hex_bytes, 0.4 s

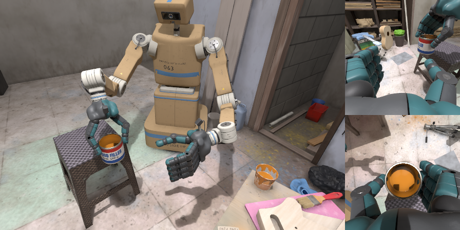R -251 508 602, 21 91 -37, -87 0 -49, 87, tips 0 -57 180, 43 56 184, 14 56 184, -14 56 184, -43 56 184. L -14 513 534, -93 18 -33, -34 0 94, 128, tips 0 79 180, 43 -75 184, 14 -75 184, -14 -75 184, -43 -75 184. Camera 697, 1 53 85, 100 -1 0

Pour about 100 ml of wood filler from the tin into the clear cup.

BAA5EB9BA78280C90E88F8008008008008008008008008008008008008008008007FD80181E8008008002EA800800800800800800800800800800800800800800800
